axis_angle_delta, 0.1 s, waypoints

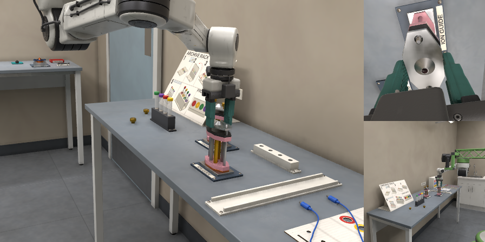R 712 -175 979, 0 0 -100, -100 -7 0, 50. Base. Camera 188 -1089 1277, 39 88 -27, 92 -40 3

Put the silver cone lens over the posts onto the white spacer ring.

position: 0.0 0.0 0.1; gripper: 6.0
base: 0.0 -0.1 0.0
